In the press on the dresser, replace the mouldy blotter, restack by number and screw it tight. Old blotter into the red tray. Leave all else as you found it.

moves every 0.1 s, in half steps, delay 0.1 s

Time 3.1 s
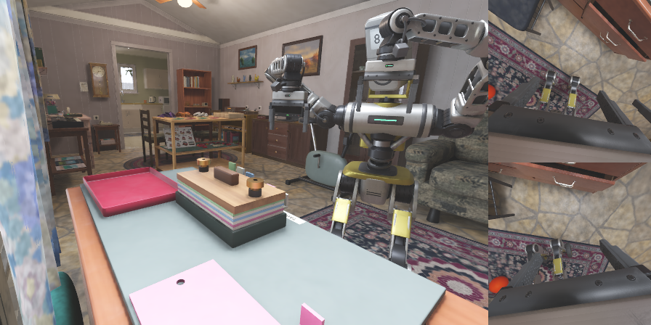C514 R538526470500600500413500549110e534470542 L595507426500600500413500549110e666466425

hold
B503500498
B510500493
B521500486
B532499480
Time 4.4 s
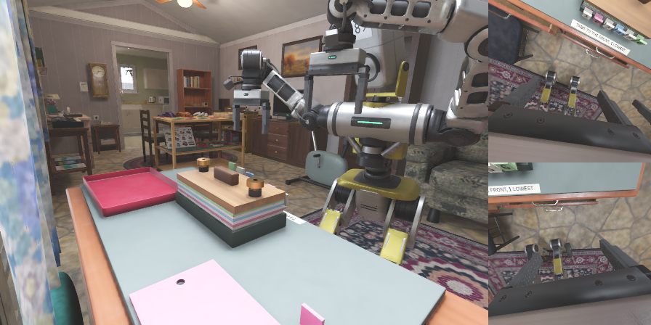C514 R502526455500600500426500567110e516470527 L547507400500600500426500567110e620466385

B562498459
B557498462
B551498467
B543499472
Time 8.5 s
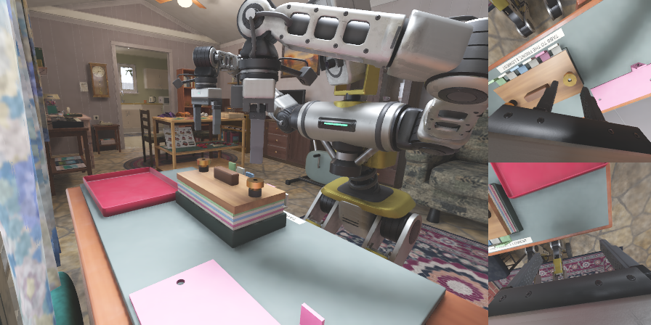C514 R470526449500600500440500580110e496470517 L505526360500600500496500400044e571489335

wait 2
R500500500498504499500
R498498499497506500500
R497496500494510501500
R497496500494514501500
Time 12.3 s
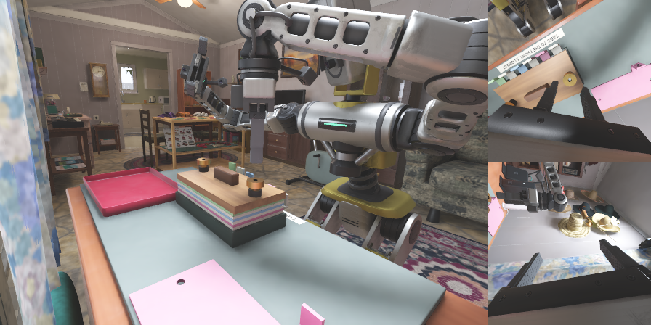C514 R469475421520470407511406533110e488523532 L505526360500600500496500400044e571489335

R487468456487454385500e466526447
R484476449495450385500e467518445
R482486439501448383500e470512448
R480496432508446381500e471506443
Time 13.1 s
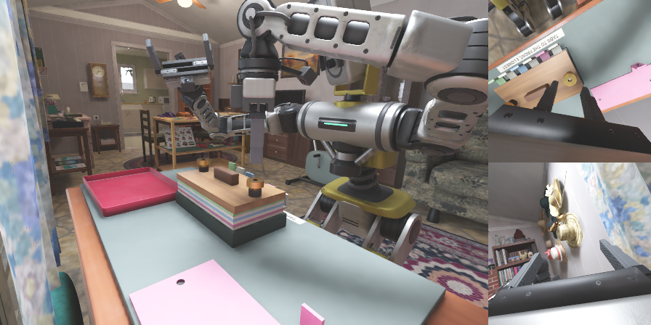C514 R463471394501448414404525484110e475529508 L505526360500600500496500400044e571489335

R530542411531440381500
R544546417536444382500
R545548428539450388500e488480454
R537542448539460398500e492472465
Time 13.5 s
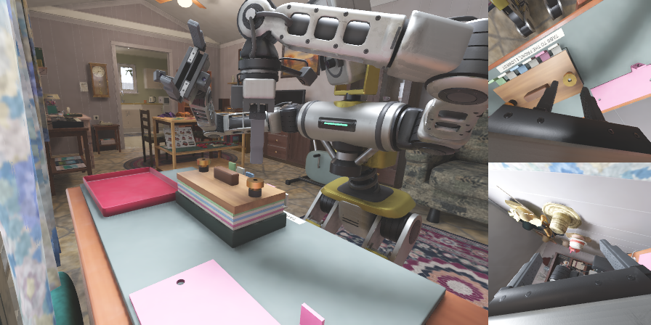C514 R470480375503470405473592470110e471525495 L505526360500600500496500400044e571489335

R522530469535472408500e495478481
R510524485532482415500e498486490
R501518493530488421500e499490489
R496516499529492423500e499494492
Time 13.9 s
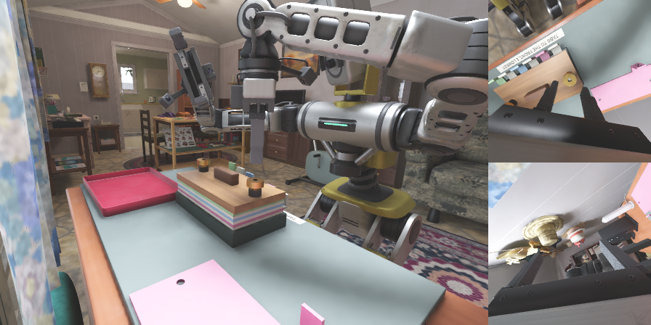C514 R474487369509491401543590496110e469521490 L505526360500600500496500400044e571489335

R496518502530496427500e498490499
R497520503534498429500e499488492
R503532500541500436500e498486486
R510550498550500450500
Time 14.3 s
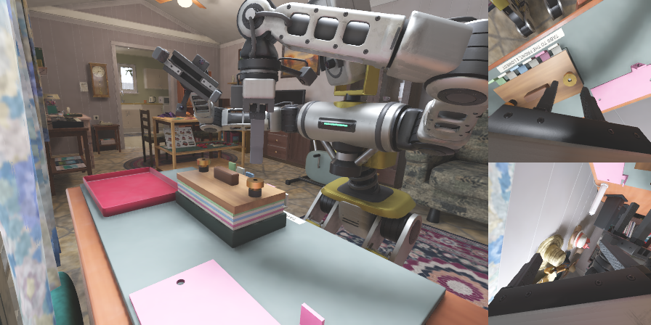C514 R474491369512509401584553515110e469519488 L505526360500600500496500400044e571489335

R514564498554498471500
R516564503552498490500
R514566508552496503500
R509564515551494507500
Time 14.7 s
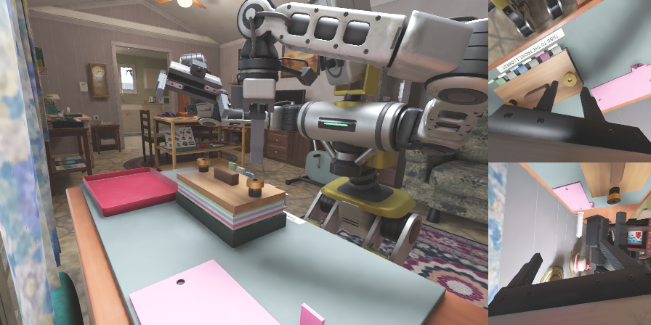C514 R477505369517544412591527531110e469513483 L505526360500600500496500400044e571489335

R507556521548494510500
R504548527545494511500
R502540532544496512500
R500534536542496511500
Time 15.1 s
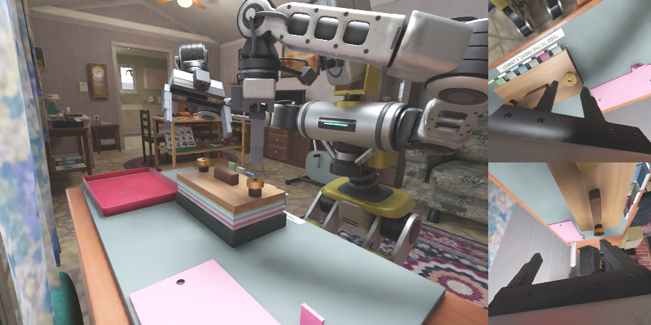C514 R478517374516573434588519543110e469507477 L505526360500600500496500400044e571489335

R498528537540496511500
R496522537538498510500
R496514537534498509500
R496510537532498508500
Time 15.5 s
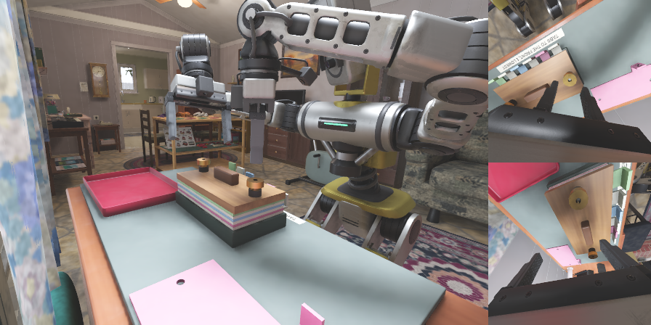C514 R478522382511590459586512550110e471501472 L505526360500600500496500400044e571489335

R494506536531500509500
R495502535528500510500
R495500532525500507500
R495496529522500505500
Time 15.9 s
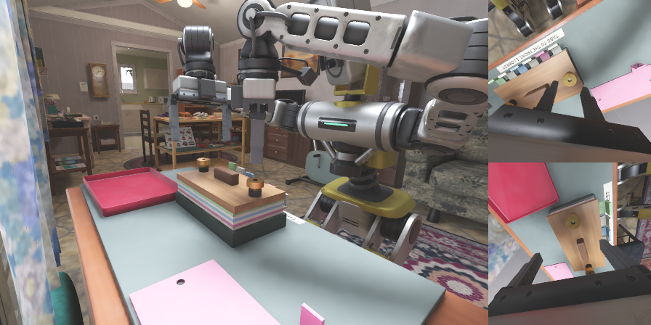C514 R477523390505598480585506552110e472496469 L505526360500600500496500400044e571489335

R496496525519500505500
R497496523516502505500
R498496519515502504500
R499494514512500504500
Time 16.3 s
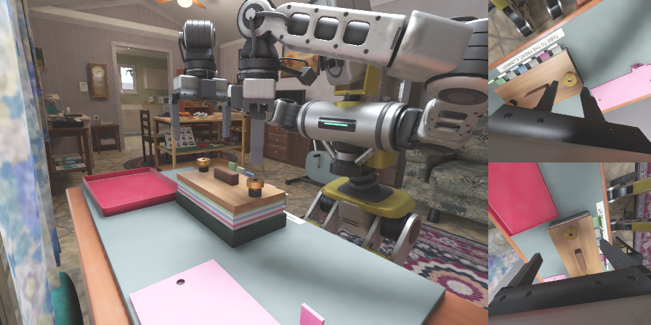C514 R476522395502600493585502552110e474493467 L505526360500600500496500400044e571489335

R498496512510500503500
R498498509
R499498504503500500500
hold
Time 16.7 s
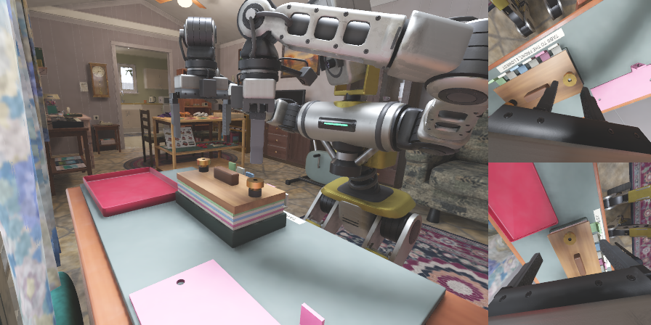C514 R476522398500600500585500552110e475492466 L505526360500600500496500400044e571489335

hold
hold
R500516500500508500460 L500510500500510500500
R500534500500516500460e498498512 L500524500500518500500
R500552500500526500460e501488518 L498536499500524500500
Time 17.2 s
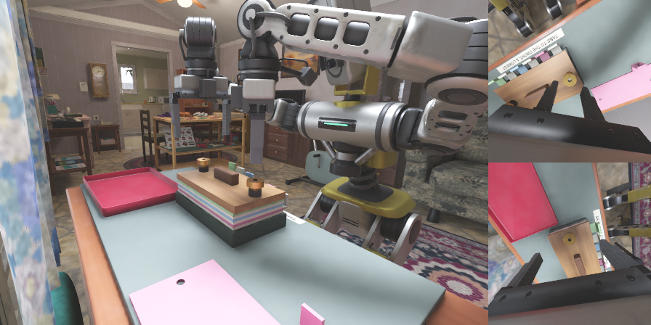C514 R476523398500600500586500550101e474492466 L505527360500600500493500400044e571489335

R502560501499528502472e496498517 L500542500500526500500
R502558501499520502500 L500542500500518500500
R500550500500508500500 L500538500
R500538500 L500532500
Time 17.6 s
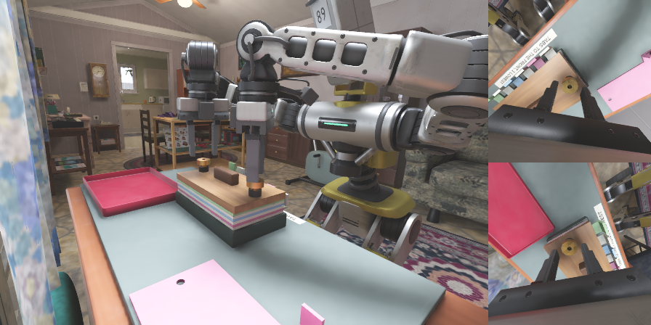C514 R476535398500600500594501535042e474492469 L505536360500600500477500403044e571494333

R500530500 L500526500
R500516500 L500516500
R500506500500500500460 L500504500500500500460
R500500500500500500460 L500498500500500500460
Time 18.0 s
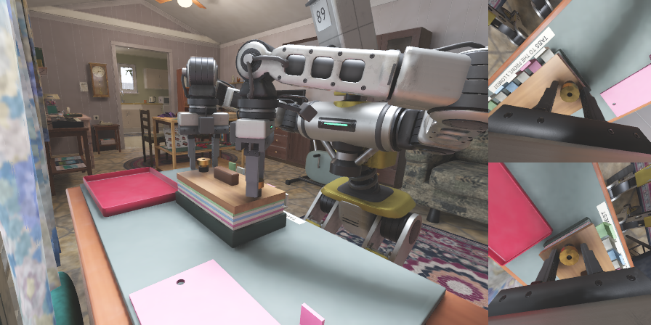C514 R476541398500600500594500534042e473495469 L505541360500600500476500403044e571497332

R500500500500500500463 L500498500500500500465
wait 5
R502498501
hold
hold
R502498501500454500500 L501496498500454500500e503488503
R502498501500408500500 L501496498500406500500
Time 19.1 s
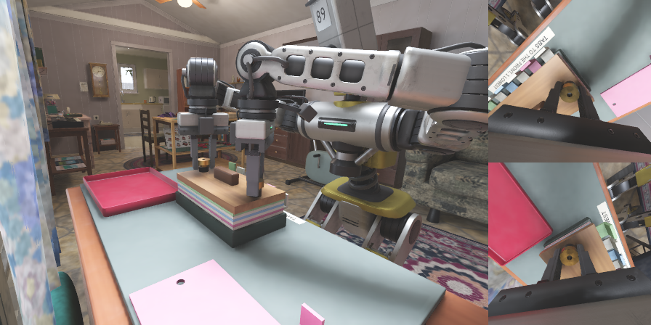C514 R476541398500600500594500534029e473495469 L505541360500600500476500403031e571497332

R502498501500390500500e498508499 L500496500500390500500e502484504
R502498501500388500500 L500496500500390500500
R502498501500388500500 L500496500500388500500e502484504
R502498501500388500500 L500496500500388500500
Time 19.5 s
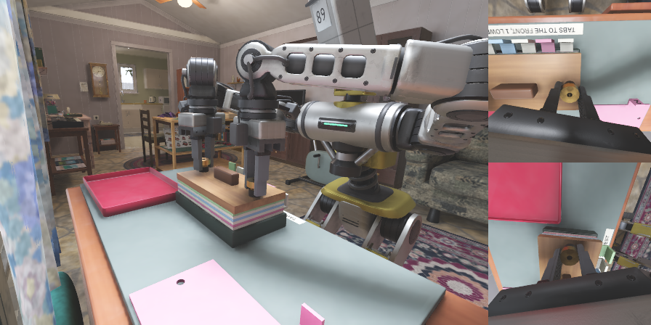C514 R476541398500600500546500589029e472498469 L505541360500600500549500413031e572494333

R502498501500388500500 L500496500500390500500e503482505
R502498501500388500500 L500496500500390500500
R502498501500386500500e498504499 L500496500500388500500e502482507
R502498501500386500500 L500496500500388500500
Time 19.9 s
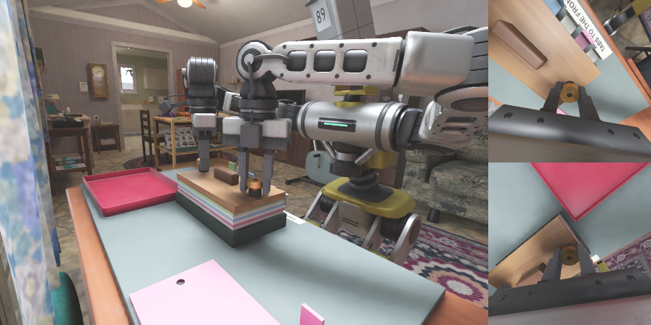C514 R476541398500600500465500594029e471500469 L505541359500600500598500478031e573491333

R502498501500388500500 L500496500500390500500e502482507
R502498501500388500500 L500496500500390500500
R502498501500388500500 L500496500500388500500e504480508
R502498501500388500500 L500496500500388500500
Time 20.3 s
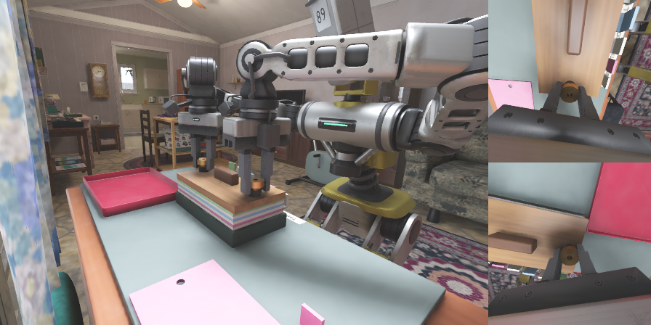C514 R476541398500600500407500537029e471502468 L505541360500600500582500558031e573487335

R502498501500388500500e500502500 L500496500500390500500e502478510
R502498501500388500500 L500496500500390500500
R502498501500386500500 L500496500500390500500e503476512
R502498501500386500500 L498496499500388500500
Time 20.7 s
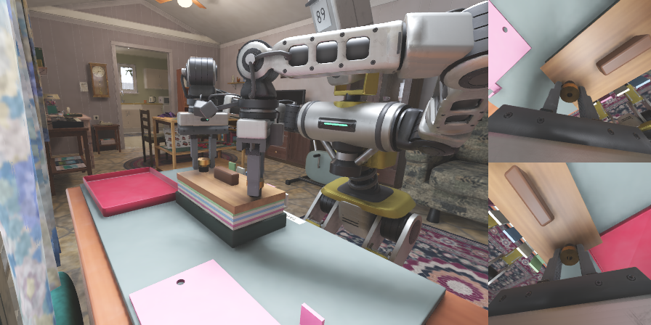C514 R476541398500600500410500456029e471503468 L505541360500600500512500599031e574483336

R502498501500388500500e502488501 L498496499500388500500
R502498501500388500500 L498496499500390500500
R502498501500388500500e502494501 L498496499500390500500e502474517
R502498501500388500500 L498496499500388500500
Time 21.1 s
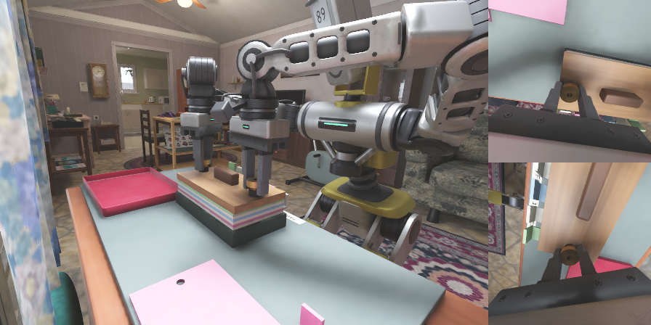C514 R476541398500600500473500404029e471503468 L505541360500600500434500576031e574479339

R502498501500388500500 L498496499500388500500
R502498501500386500500 L498496499500390500500e501474521
R502498501500386500500 L498496499500390500500e499480517
R502498501500388500500 L501496498498388499500
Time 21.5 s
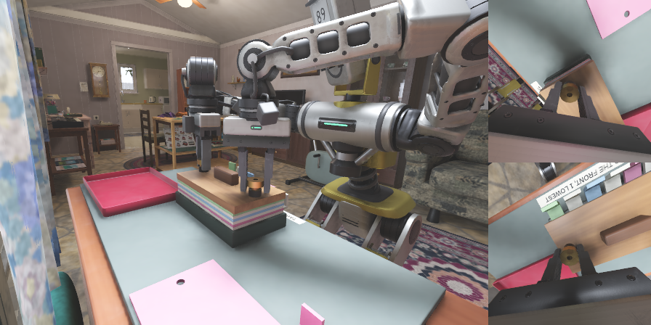C514 R476541398500600500553500415029e471504468 L505541360500600500400500502031e574473343

R502498501500388500500e500500500 L501496498498388499500
R502498501500396500500 L501496498498396499500
R502498501500434500500 L501496498500436500500
R502498501500476500510 L501496498500478500510
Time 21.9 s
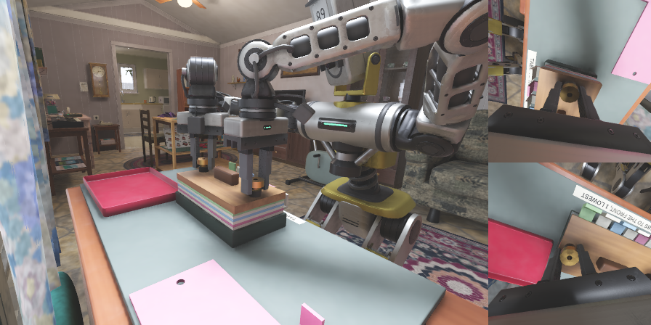C514 R476541398500600500598500480029e471505467 L505541360500600500430500428031e574470346

L501496498500496500508
hold
hold
R500500500500506500500 L499502502500508500500
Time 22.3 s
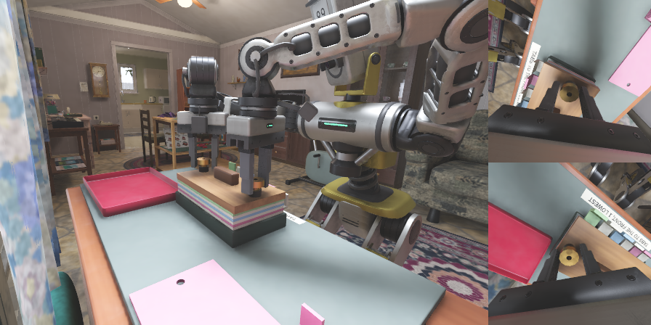C514 R476541398500600500600500491039e471505467 L505540359500600500438500421039e575469347

R500500500500546500500 L500502500500548500500
R500500500500588500500e502482504 L500500500498588499500
R500498500500606500500e504468508 L500500500498606499500
R500498500500610500500 L500498500500610500500
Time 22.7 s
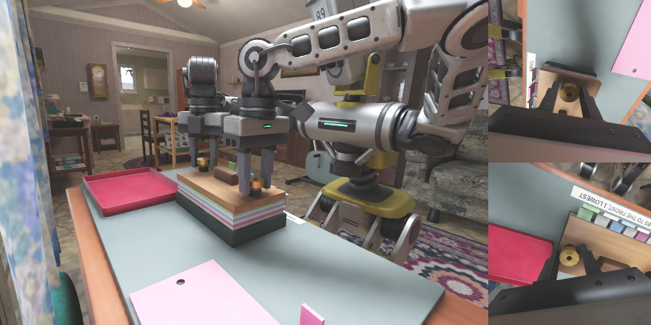C514 R476541398500600500591500458039e471504468 L505541359500600500415500447039e575472344

R500500500501612498500 L500498500501612498500
R500498500501612498500e502488501 L500500500501612498500e500522484
R500498500500610500500 L500500500500610500500
R500498500500610500500 L502498501500610500500
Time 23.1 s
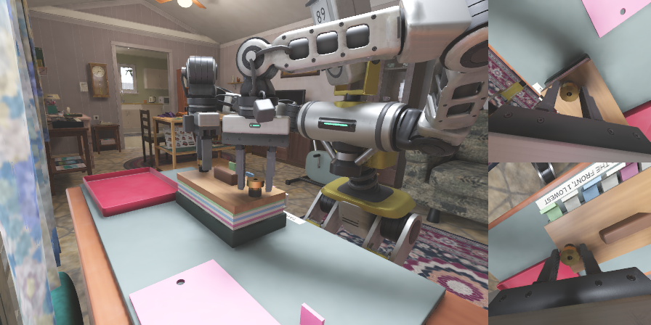C514 R476541398501600501530500405039e472500468 L505540359500600500404500528039e574477340

R500500500502610501500e503488503 L500500500500610500500e499520489
R500498500502612501500 L500500500500610500500
R500498500500612500500 L500498500500610500500
R500498500500610500500e502486504 L500498500500612500500e499516492
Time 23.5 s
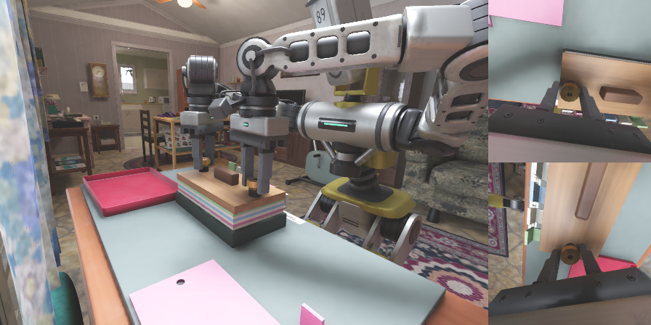C514 R476540398500600500449500414039e472498469 L505540360500600500456500590039e574482337

R500498500500610500500 L500500500500612500500
R500498500500610500500 L500498500500610500500
R498500499500610500500e503486503 L500500500500610500500e497516495
R500500500500612500500 L500498500500610500500
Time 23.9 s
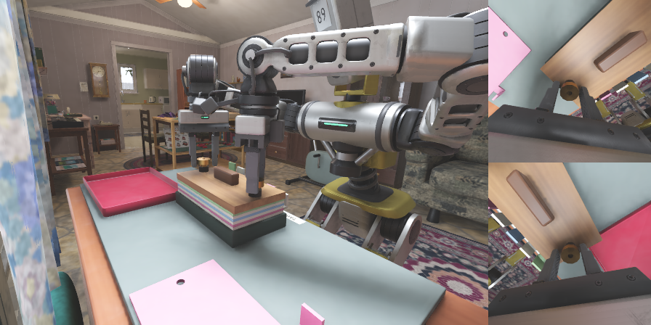C514 R476540398500600500402500479039e473496469 L505540360500600500537500593039e573486335

R502498501500612500500 L500498500500610500500
R500498500500610500500e503484503 L500500500500610500500e498514496
R500498500500610500500 L500500500500612500500
R500498500500610500500 L500498500499612502500
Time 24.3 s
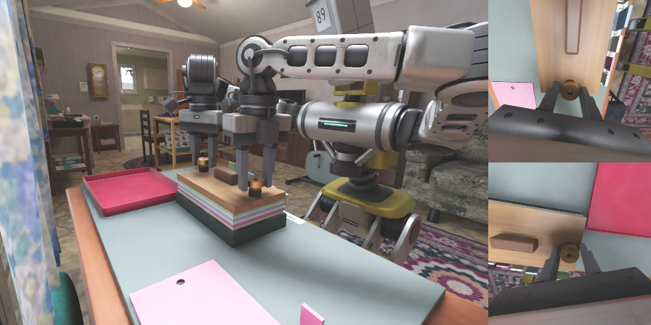C514 R476540398500600500419500559039e474492470 L505540359500600500593500536039e573490334

R500500500500610500500e506484502 L500500500500610500500e498512496
R500500500500612500500 L500500500500610500500
R500498500500612500500 L502498501500610500500
R498500499500610500500e507482501 L500500500500610500500e497510497
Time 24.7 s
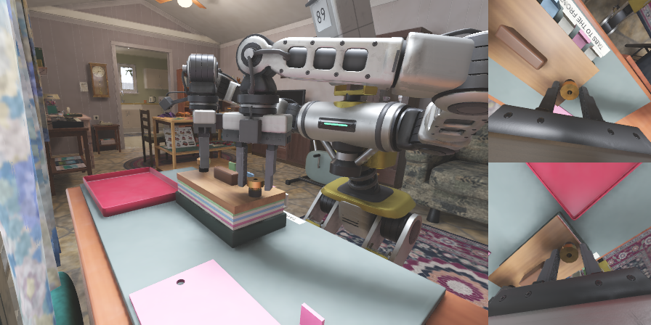C514 R476540398500600500490500599039e475489470 L505539360500600500589500454039e572493333

R500498500500610500500 L500498500500612500500
R502498501500610500500 L500498500500612500500
R500500500500610500500e510480500 L499500502500610500500e497510500
R500500500500604500500 L499500502500602500500
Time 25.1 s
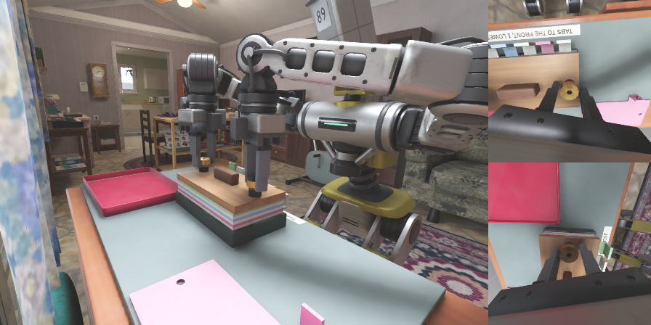C514 R476539398500600500567500575039e476486470 L505539359500600500525500403039e571496332

R500496500500564500500 L500498500500564500500
R500498500500522500500 L500500500500524500500
L500500500
hold
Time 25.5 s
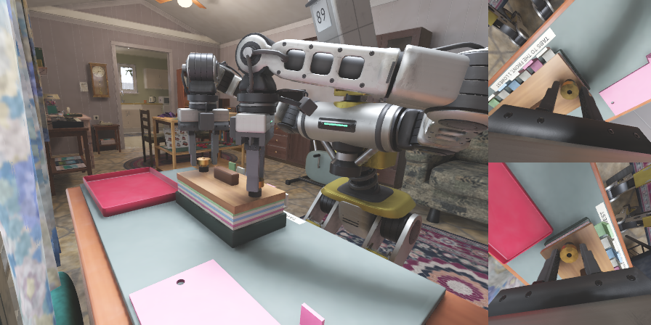C514 R476539398500600500594500534039e477483470 L505539360500600500476500403039e571497332

R500500500500500500461 L500500500500498500461
hold
hold
hold
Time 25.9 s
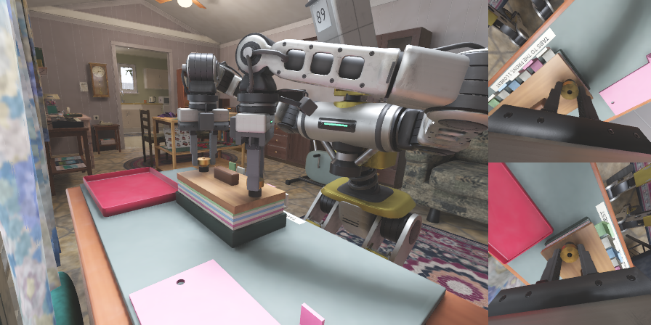C514 R476539398499600500594501534031e477483470 L505539360500600500477500403030e571497332

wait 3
L500500500
L500502500
hold
hold
R502500501500454500500 L500502500500454500500e502492501
R502500501500406500500 L500502500500408500500
R502500501500390500500e492516501 L500502500500390500500
R502500501500388500500 L500502500500390500500
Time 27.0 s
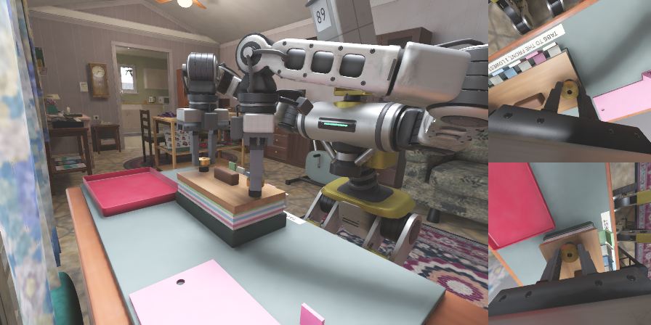C514 R476539398499600500578501563031e477485470 L505539360500600500510500401029e571496333

R502500501500388500500 L500502500500390500500e502484504
R502500501500388500500 L500502500500388500500
R502500501500388500500e494514501 L500502500500388500500
R502500501500388500500 L500502500500390500500
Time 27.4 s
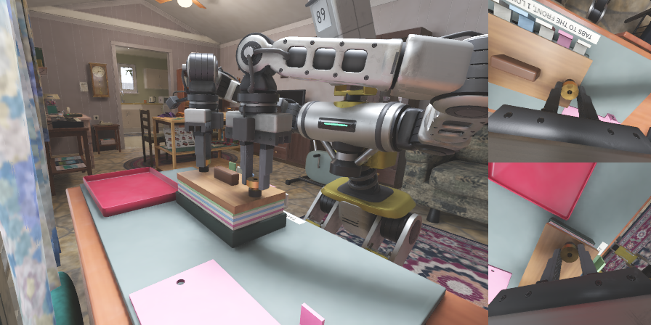C514 R476539398499600500506500600031e475489470 L505539360500600500581500441029e572493333

R502500501500386500500 L500502500500390500500e503482505
R502500501500386500500 L500502500500390500500
R502500501500388500500e496512499 L500502500500388500500
R502500501500388500500 L500502500500388500500
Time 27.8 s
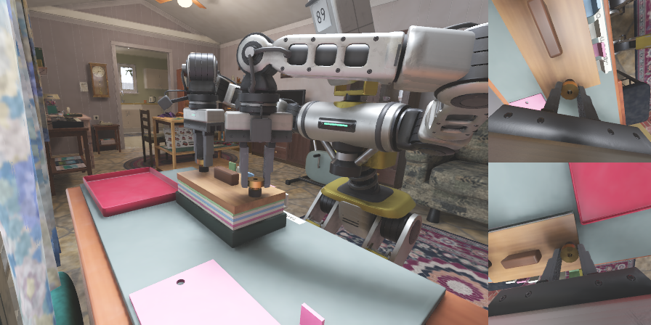C514 R476539398500600499430500571031e474492470 L505539360500600500598500520029e573490334

R502500501500388500500 L500502500500390500500e502482507
R502500501500388500500 L500502500500390500500
R502500501500388500500e498508496 L500502500500390500500
R502500501500388500500 L500502500500388500500e502480510
